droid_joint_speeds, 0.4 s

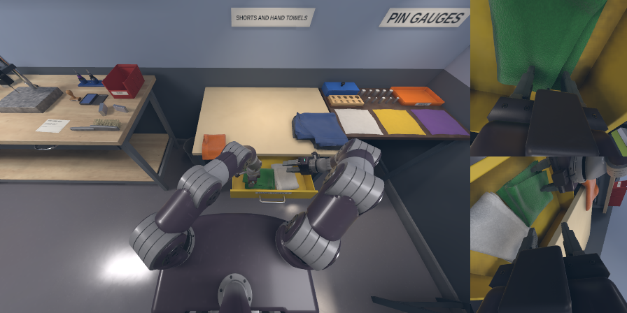R joints 40 52 44 60 -122 -65 -66, 451 -289 836, 29 76 -58, 19 55 81, 51. L joints -38 74 18 62 -3 22 -49, 431 -98 698, 5 -1 -100, -100 0 -5, 55. Torso joints 728. Base. Head 0 56. Camera 14 -3 1592, 56 0 -83, 0 -100 0

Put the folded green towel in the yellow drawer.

[0.00, 0.00, 0.00, 0.00, 0.00, 0.00, 0.00, 0.46, 0.04, -0.03, 0.02, 0.04, 0.00, -0.03, -0.03, 0.42, 0.000, 0.000, 0.000, 0.000, 0.00, 0.00]
